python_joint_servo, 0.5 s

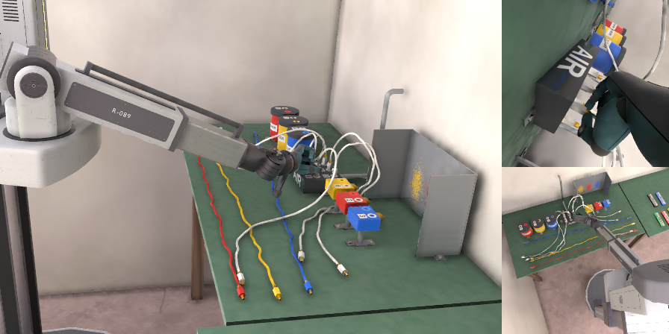R joints -25 66 161 -72 33 -19, 720 416 872, 92 32 -24, -33 95 1, 0, tips 14 39 103, 19 58 103, 7 34 80, -8 30 72, -18 31 65. Torso joints 696. Base. Camera 678 -1195 1518, -10 92 -38, 99 13 5
arm.servo_j([-0.439, 1.148, 0.161, -1.257, 0.575, -0.327])
arm.gripper.move(0.000)
arm.move_thumb(0.014, 0.039, 0.103)
arm.move_index(0.019, 0.058, 0.103)
arm.move_middle(0.007, 0.034, 0.080)
arm.move_ring(-0.008, 0.030, 0.072)
arm.move_little(-0.018, 0.031, 0.065)
torso.move(0.696)
base.move(0.000, 0.000, 0.000)

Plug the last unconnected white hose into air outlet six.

arm.servo_j([-0.437, 1.141, 0.165, -1.245, 0.574, -0.351])
arm.move_thumb(0.018, 0.042, 0.102)
arm.move_index(0.020, 0.053, 0.101)
arm.move_middle(0.007, 0.034, 0.082)
arm.move_ring(-0.008, 0.030, 0.073)
arm.move_little(-0.018, 0.031, 0.067)
